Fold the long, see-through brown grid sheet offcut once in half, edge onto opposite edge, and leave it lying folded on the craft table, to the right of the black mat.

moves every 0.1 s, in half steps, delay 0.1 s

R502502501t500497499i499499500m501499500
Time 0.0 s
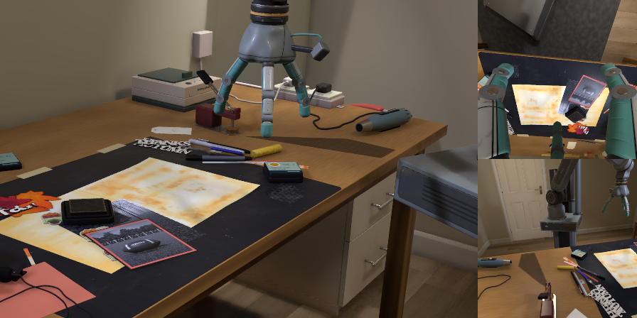C518 R517574538500600500415500448142t500418647i571541647m429541647e584472551

Rt500484491i494497501m506497501
Rt500473482i492495502m508495502
Rt500476482i491495501m509495501
Ri492495501m508495501
Ri492496500m508496500
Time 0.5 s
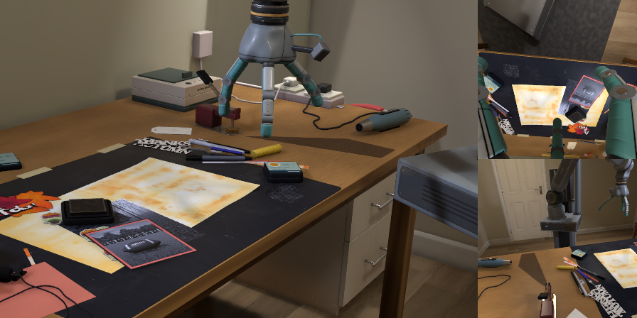C518 R517574538500600500415500448142t500390628i560534648m440534648e584472551

Ri492496500m508496500
Ri493496499m507496499
Ri493496499m507496499
Ri494496499m506496499
Ri496498499m504498499
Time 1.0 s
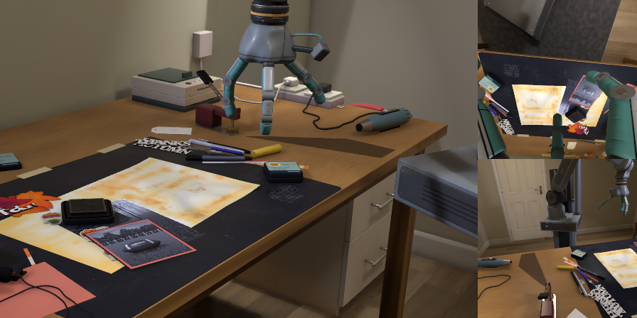C518 R517574538500600500415500448133t500389626i549528647m451528647e584472551

Ri498499499m502499499
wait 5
R502502501
hold
hold
R505502511
R508504523500498500500
R514508546500494500500
R521512567500490500500
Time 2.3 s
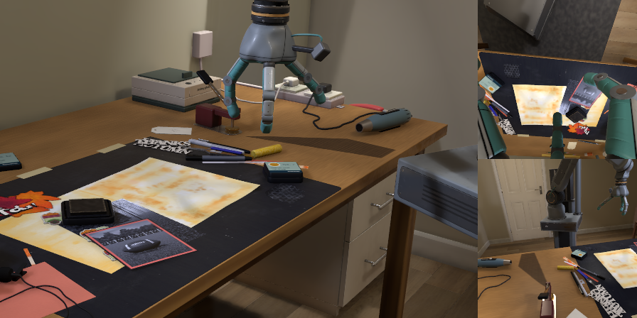C518 R518574540500600500415500447130t500389626i547527647m453527647e585472552

R528518592500486500500
R536520613500484500500
R540522628500482500500
R542524636500480500500
R543526640500480500500
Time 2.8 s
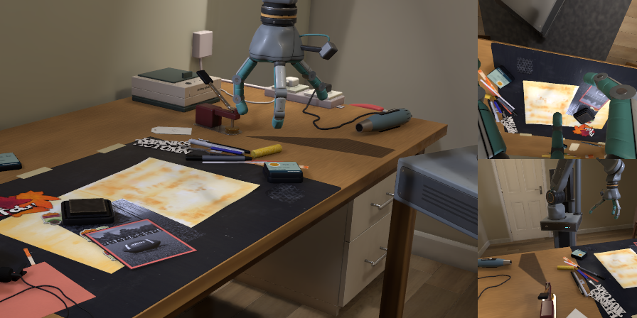C518 R523577560500600500421500439130t500389626i547527647m453527647e588470562

R543526640500480500500
R544526639502480499500
R544526639502480499500
R544526639502480499500
R543526640502480499500
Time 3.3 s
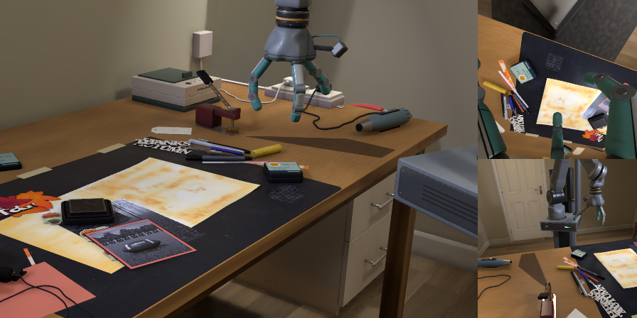C518 R531582587500600499430500429130t500389626i547527647m453527647e589470574

R543528640502480499500
R543530640502480499500
R544530639502480499500
R544530639502480499500
R544530637502480501500
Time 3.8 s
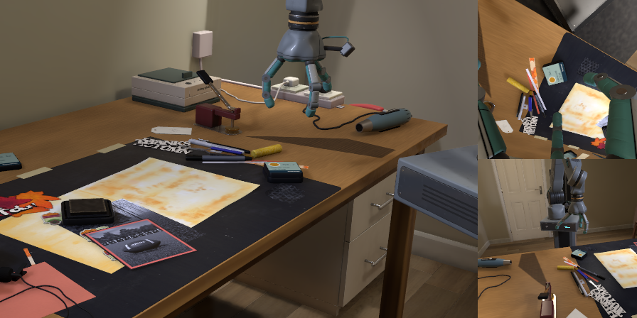C518 R539588615500600499441500420130t500389626i547527647m453527647e590473588

R542532638501480502500
R542534638501480502500
R542536638502480499500
R544538637502480499500
R543538635502480499500
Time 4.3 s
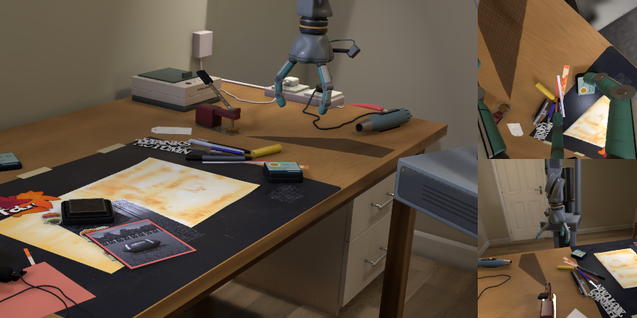C518 R547594642500600499452499412130t500389626i547527647m453527647e590480605

R543542635502480499500
R541546634502482499500
R539550624502482499500
R536550613502484499500
R530550591502486501500
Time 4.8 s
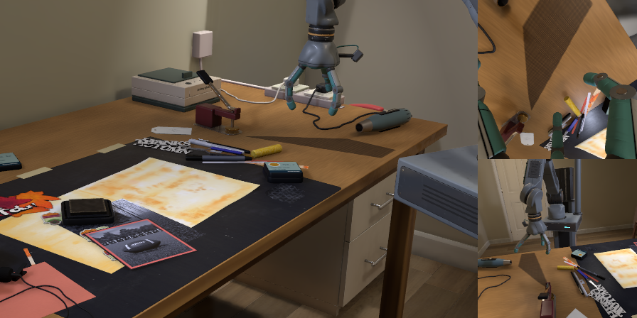C518 R554602669500600499464500407130t500389626i547527647m453527647e591492622

R524550570501490502500
R516542545
R508532525
R503520512502498499500
hold
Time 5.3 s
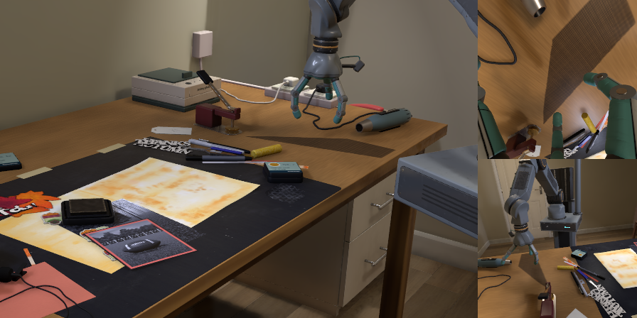C518 R558611680500600499470499405130t500389626i547527647m453527647e592500629

hold
R501502498
hold
hold
R502508501
R505516505
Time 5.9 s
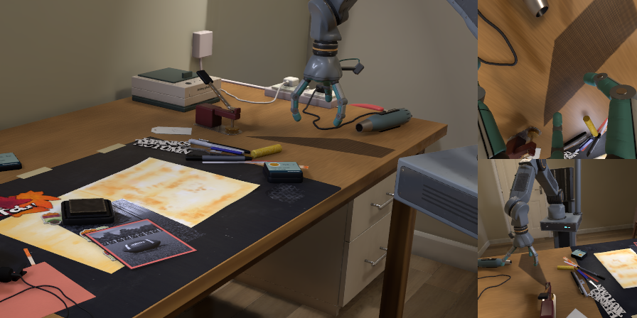C518 R558612681500600500470500405130t500389626i547527647m453527647e591500629

R506530509500502500500
R509538512
R509546512
R509548512
R509546510
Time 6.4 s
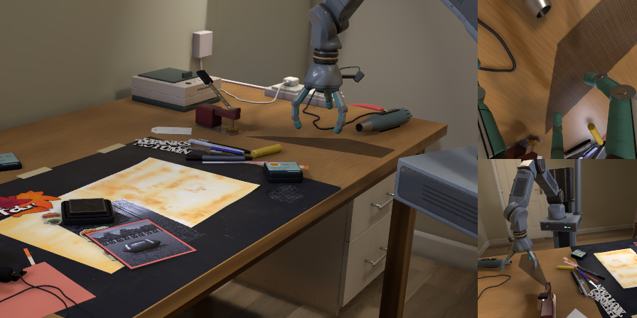C518 R559619683500600500470500405130t500389626i547527647m453527647e591505633

R506540507
R505532505
R502522501
hold
R502510499
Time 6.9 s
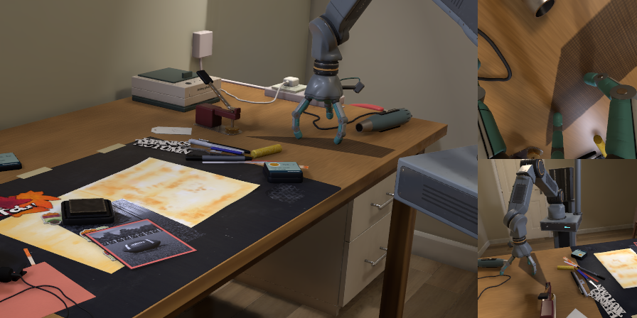C518 R560624684500600500469500405131t500389626i547528646m453528646e590509635

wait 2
Ri484490501m516490501
Ri485491501m515490501
Ri484491501m516490501
Ri484491500m516490499
Ri485491500m517491499
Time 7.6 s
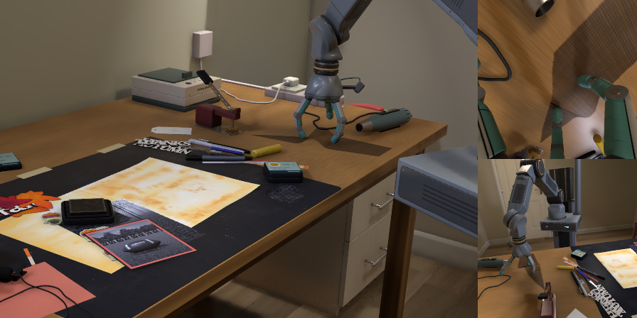C518 R560623684500600499469499405113t500389626i536521647m465520647e591509635

Rm516492498
Rm508496499
Rm501500500
Ri497498500
hold
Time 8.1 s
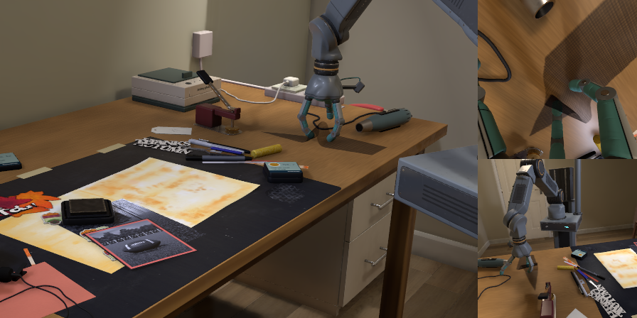C518 R560624684501600499469500405094t500389626i525515647m478512646e590509635

Rm498501501
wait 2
R500504500
R500496500
R500484500
R500474500m499501500
R499470498
R499474498
hold
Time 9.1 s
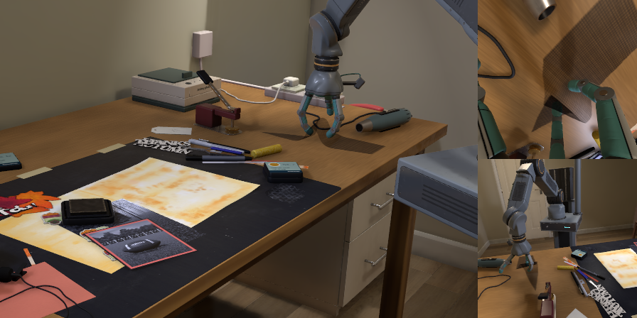C518 R560620684500600500469500405095t500389626i524514647m476513647e591506633

R502492499
R502498499
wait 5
R501502498
hold
hold
hold
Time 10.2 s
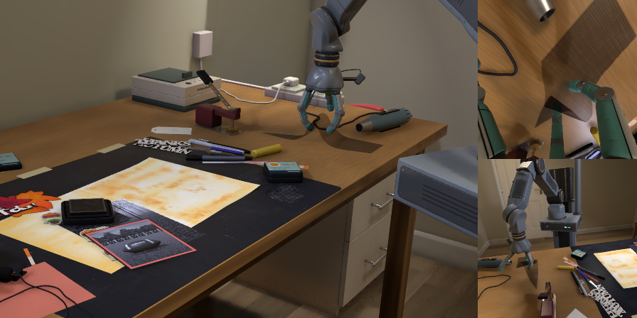C518 R560618684500600500469500405094t500389626i524514647m476513647e591505633

Ri490494501m510495502
Ri489494500m511494501
Ri487493499m513493499
Ri486492496m514492496
hold
Rm507497497
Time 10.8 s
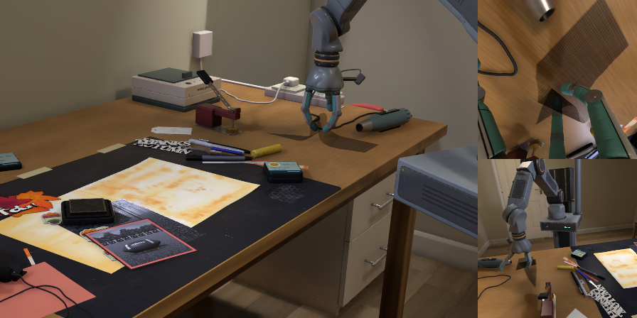C518 R560618684500600500469500405071t500389626i509505646m491504646e591505633

hold
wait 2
R502492499
R502480499
R501460498
R501442498
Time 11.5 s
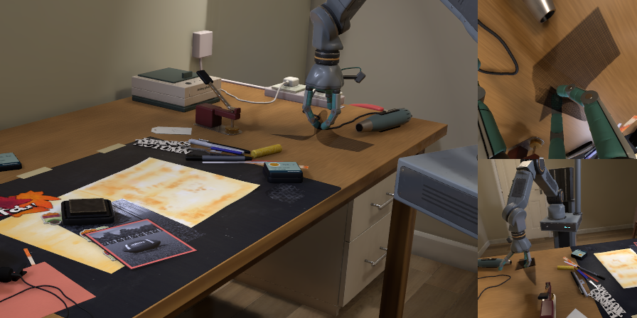C518 R560616684500600500469500405069t500389626i508503646m492503646e592504632

R501422498
R502408499
R503400497499502498500
R507398496498500494500
R512400491496500491500
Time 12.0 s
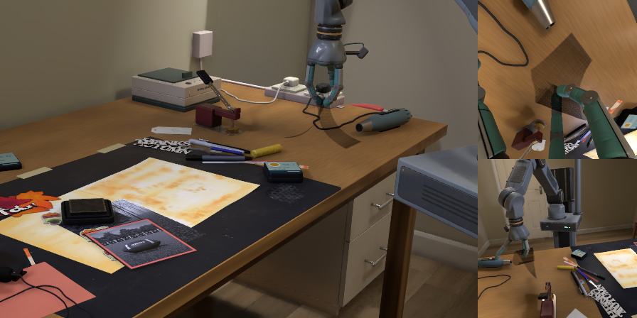C518 R560598683501600500469500405069t500389626i508503646m492503646e595495627

R519404487494500485500
R530422480492500477500
R539442475490500470500
R546470469489500464500
R546490469486500462500
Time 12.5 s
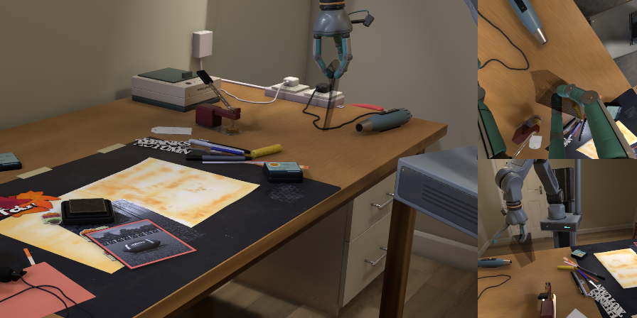C518 R566583680516599495469500405069t500389626i508503646m492503646e596490623

R542504472487500466500
R535512476491500471500
R527512483493500479500
R519510487496500485500
hold
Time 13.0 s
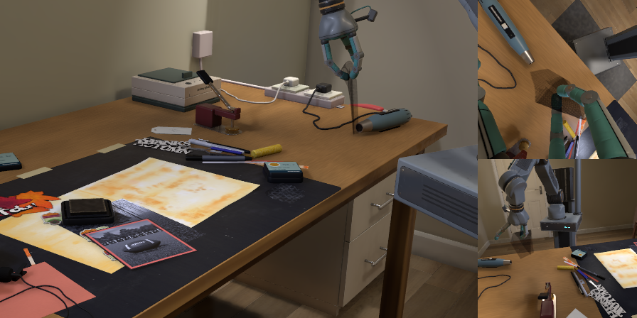C518 R573584675534593489469500405069t500389626i508503646m492503646e593493624

hold
hold
hold
hold
hold
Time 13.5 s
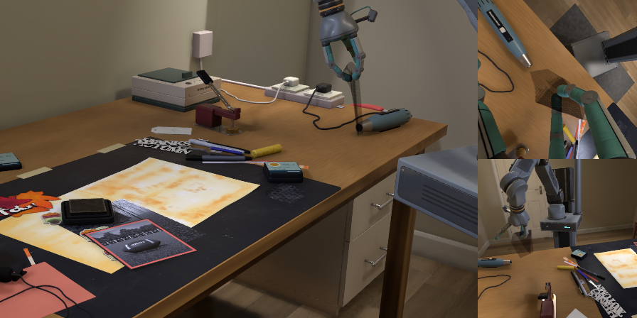C518 R574585675536593489469500405069t500389626i508503646m492503646e592494624

hold
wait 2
R498508501499500498500
R494518502498500494500
R485534504496500491500
R477548506495500489500
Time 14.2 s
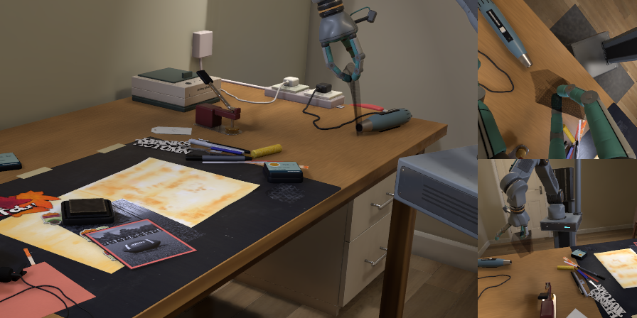C518 R573586675537592488469500405069t500389626i508503646m492503646e590496625

R468562510495500487500
R464572513496500486500
R458578513497500488500
R456580514498500492500
R454578514498500494500
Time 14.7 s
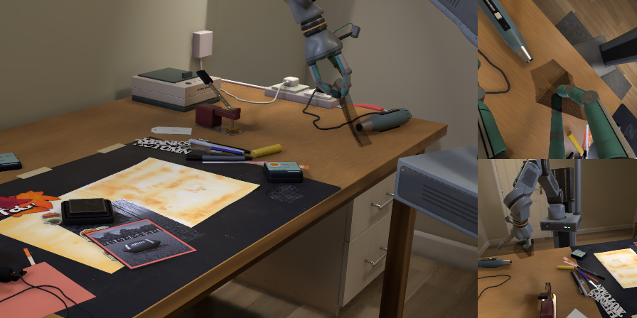C518 R567598677545588485469500405069t500389626i508503646m492503646e581513631

R455578516499500496500
R452576515
R455572516
R458564513500500500500
R464554511
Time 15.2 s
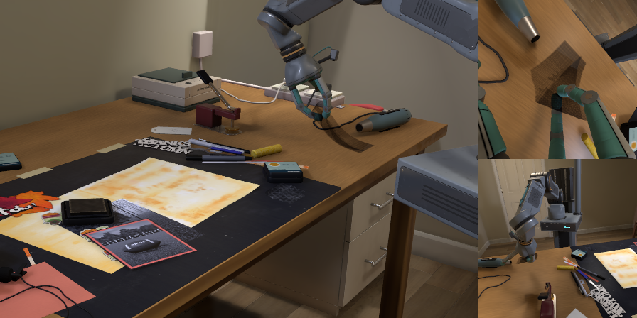C518 R557613680548587484469500405069t500389626i508503646m492503646e574533634

R473538509
R483526505
R492514502
hold
hold
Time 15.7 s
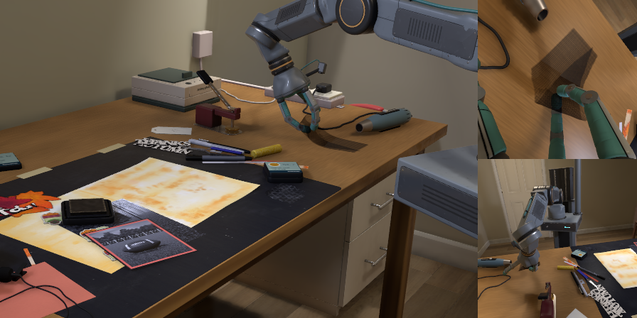C518 R553619682548587485469500405069t500389626i508503646m492503646e572543635

hold
Ri509507501m491507501
Ri509507500m491507500
Ri509507500m490507500
Ri512507501m490506501
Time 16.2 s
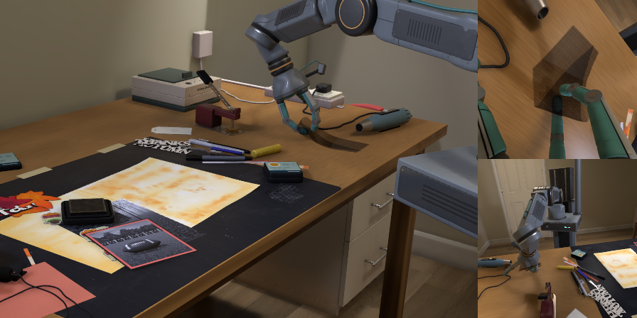C518 R552619682548587485469500405081t500389626i515508646m485508646e572543635

Ri512507501m493504501
hold
hold
hold
hold
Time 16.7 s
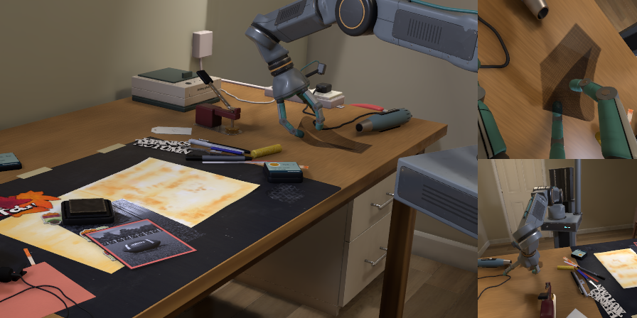C518 R552619682547587485469500405097t500389626i527516647m477513647e572543635

hold
R502502501502500506500
R502504499505500513500
R502506501508500525500
R501508498511500534500
R501508498513500540500
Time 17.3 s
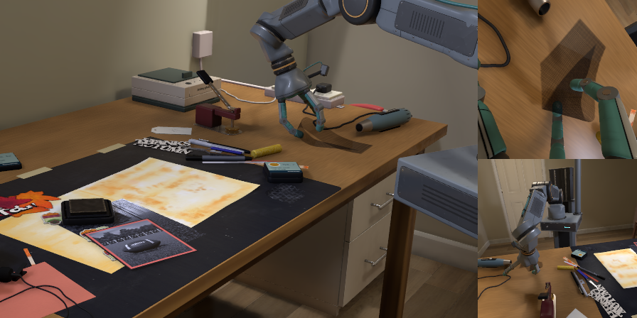C518 R552620682539591487469500405097t500389626i528516647m477513647e575533634

R501508498515500542500
R502510499515500544500
R502510499515500544500
R502510499513502542500
R502508499513502540500
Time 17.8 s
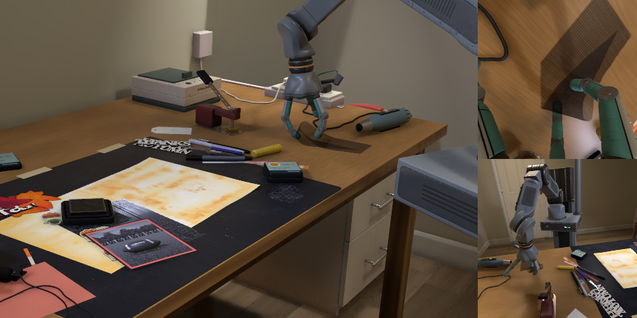C518 R552623682511599496470500405097t500389626i528516647m477513647e583515633

R502506499510502532500
R502504501510500524500
hold
hold
hold
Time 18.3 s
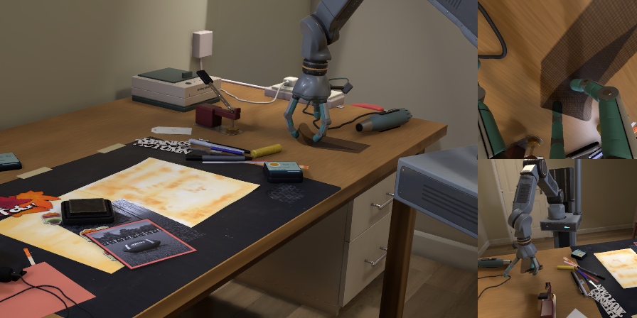C518 R551623682496600502469500405097t500389626i528516647m477513647e587509633

hold
R500504500
hold
Rm485509500
Rm480511502
Rm480512502
Rm481511499
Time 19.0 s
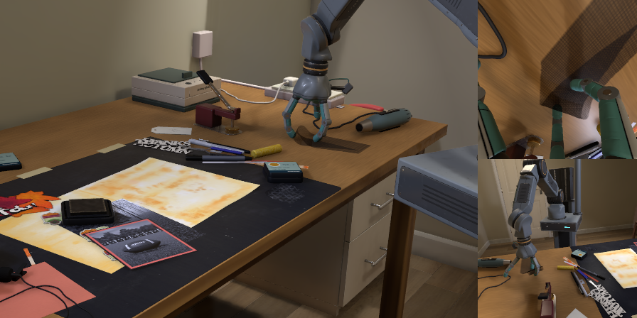C518 R551623682495600502469500405109t500389626i528516647m462522649e587509633

Rm486509498
hold
hold
Rm498501499
hold
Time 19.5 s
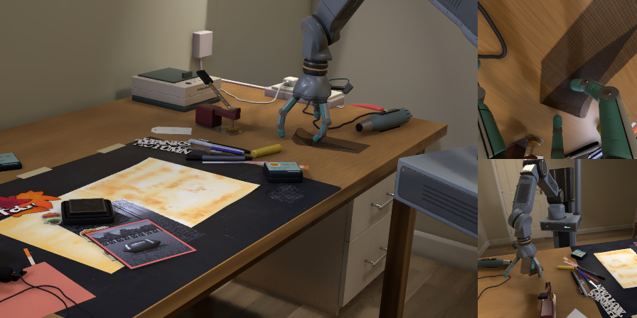C518 R551623682495600502469500405122t500389626i528516647m445532647e587509633

hold
R500496500t500530518i504502500m510494500
R500484500500502500500t500541520
R498470499499504502500t500535514m510494500
R493456498499508502500t500523504m510494500
R485452498499516502500t500516501m510494500
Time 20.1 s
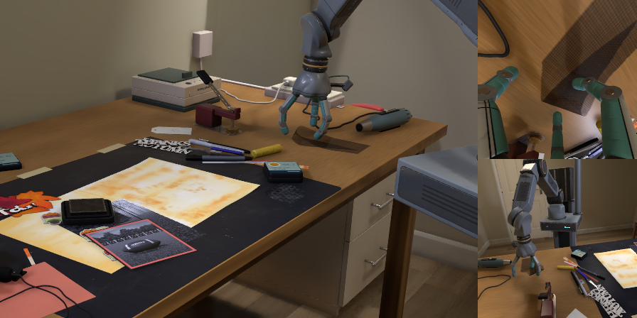C518 R551619682495600501467500405087t500431646i531518647m457525647e588507632

R477454498499524502500t500515500m510494500
R470466495497532503500t500515500m504497500
R468476496497536505500t500514500m504497500
R466488495497538505500t500512500m503498500
R466496496500540506500t500512500
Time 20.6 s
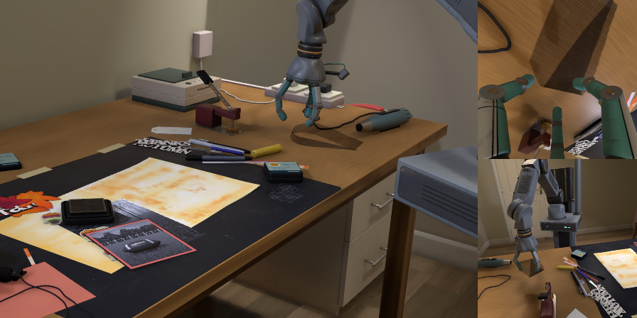C518 R545612682493600501449497414064t500455647i531518647m467519647e587505629

R467502494499536504500t500504499i493496498m507496498
R470504495499532504500t500513496i482490493m519489493
R477504498499524504500t500504499i497498499m504498499
R485504498499518504500t500501501i507504502m493504502
hold
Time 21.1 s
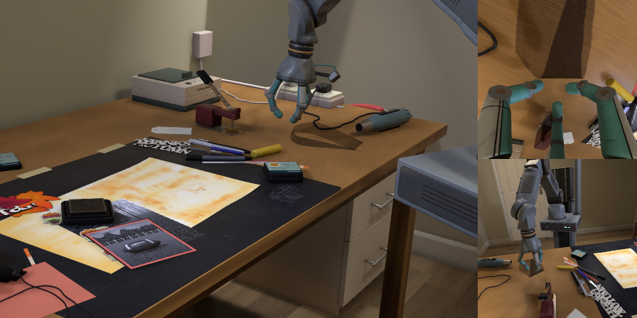C518 R539613681490600502432495427046t500465645i525514645m475514645e584506628

hold
Ri503502501
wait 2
R502510499
R500520500500498500500
R500534500
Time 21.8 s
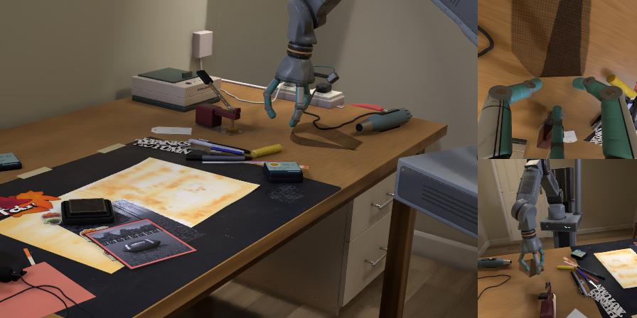C518 R539613681490599502431494428057t500464646i531518647m468518646e584507629

R499542498
R501544498500498500500
R502540499
R502536499
R502532499
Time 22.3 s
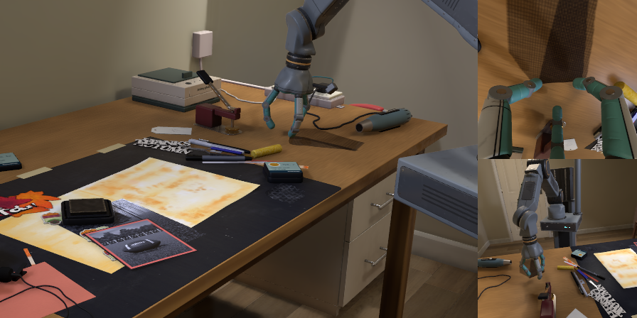C518 R539621681490599502432494427056t500464646i531518647m468518646e583511631

R502524499
R502520499t500498501
Rt500497501
R501514498i502502501
Rt500496502
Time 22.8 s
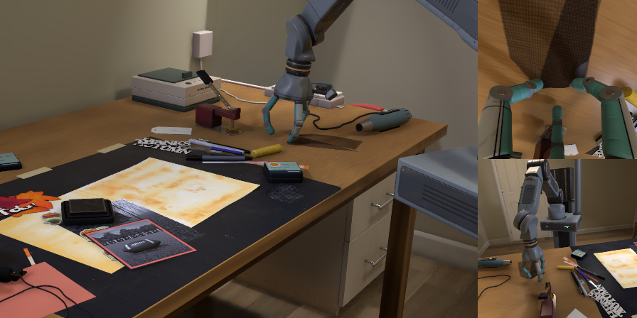C518 R539623681490599502432495427055t500466646i530517646m468518646e582512631

R501512498t500495502
R501502498i503502501
R501490498
R502472499t500495501
R502454499t500496501i503502501
R502446499i501501501
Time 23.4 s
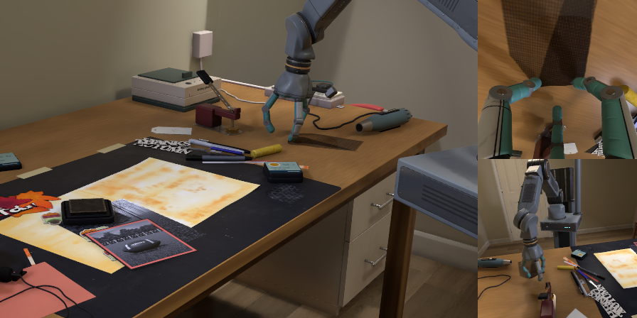C518 R539620681490599502432495427060t500461647i533519647m468518646e583510630

R502448499t500502500i499500500
R502466499t500503499
Ri498499499
hold
hold
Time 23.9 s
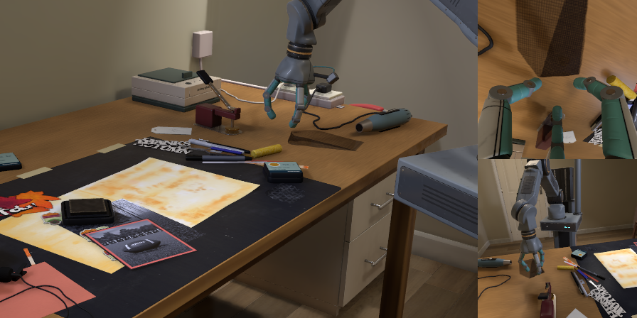C518 R539613681490599502432495427057t500463647i532518646m468518646e584506629

hold
R501482498t500488500i511506500m490506500
R505462497t500484500i514508500m486508500
R515434496
R525414493
R537404490
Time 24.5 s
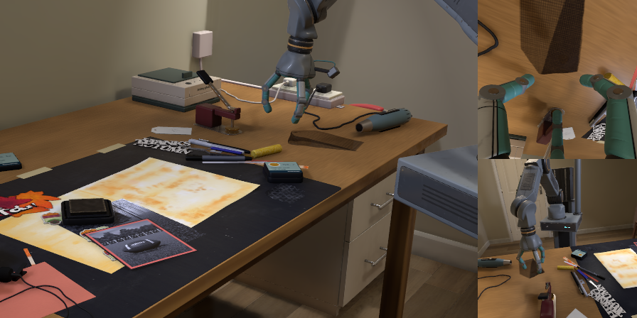C518 R540607681490599502432495427086t500448647i544526646m456525646e587501626

R546402488
R556408485
R560414484
R558426485
R550440487
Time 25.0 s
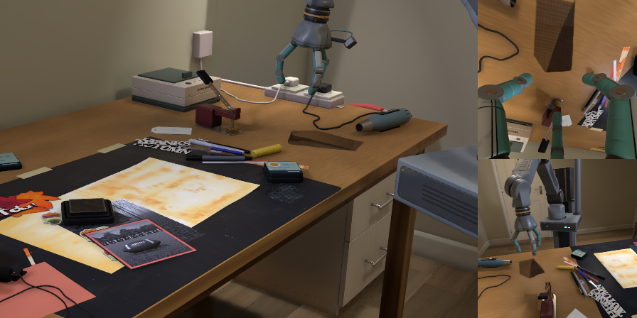C518 R549588679489599502432494427089t500448647i545526646m455526646e596487620

R539458490
R529472492
hold
hold
hold
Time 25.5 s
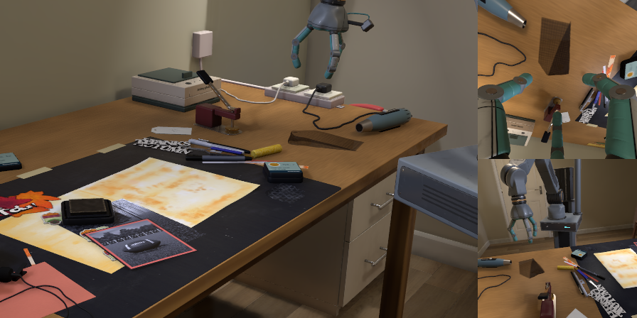C518 R555581677490599502432495427089t500448647i545526646m455526646e600483617

hold
hold
hold
hold
hold
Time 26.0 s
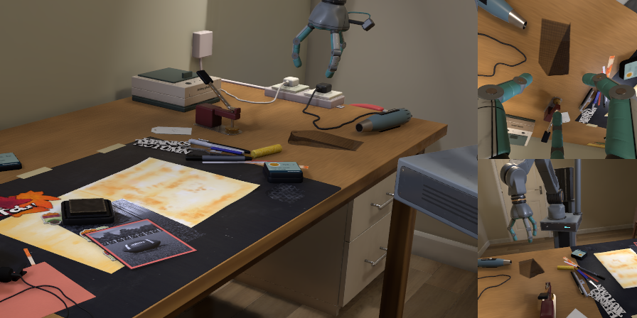C518 R556581677490599502432495427089t500448647i545526646m455526646e600483617

hold
hold
hold
hold
hold
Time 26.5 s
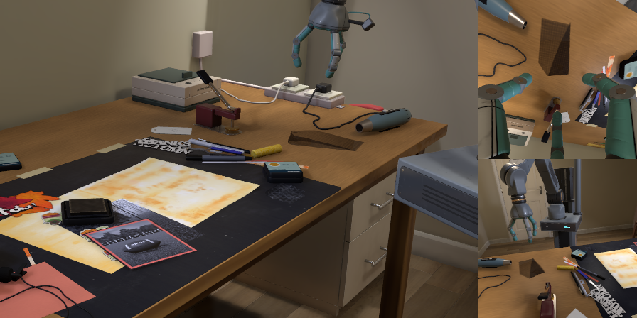C518 R556581677490599502432495427089t500448647i545526646m455526646e600483617

done
